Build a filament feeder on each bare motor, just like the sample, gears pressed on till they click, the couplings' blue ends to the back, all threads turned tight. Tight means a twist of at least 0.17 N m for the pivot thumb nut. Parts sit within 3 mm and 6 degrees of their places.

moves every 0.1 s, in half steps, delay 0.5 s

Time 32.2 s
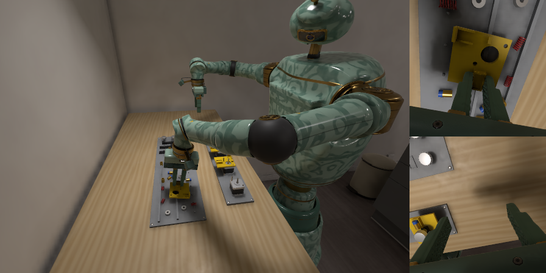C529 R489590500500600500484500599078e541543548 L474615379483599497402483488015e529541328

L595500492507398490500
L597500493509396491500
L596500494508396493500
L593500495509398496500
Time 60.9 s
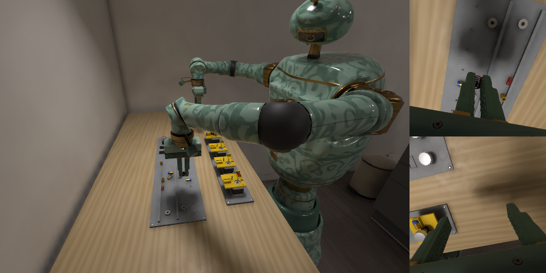C529 R489590500500600500484500599078e541543548 L484604379498600499402498482009e531534325

L588500574
L584500572
L572500561
L553500544501502498500
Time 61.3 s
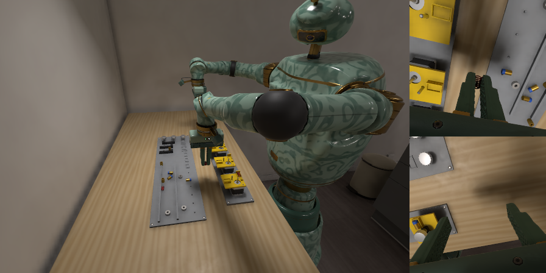C529 R489590500500600500484500599078e541543548 L503604395498600500401498483009e529530330

L530506525
L513510509
hold
hold
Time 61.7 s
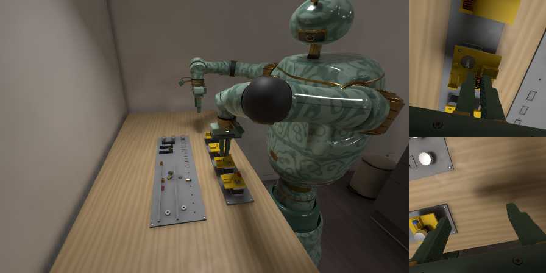C529 R489590500500600500484500599078e541543548 L520604409498600500401498483009e526527341

hold
L500510500
L500518500
L502520501
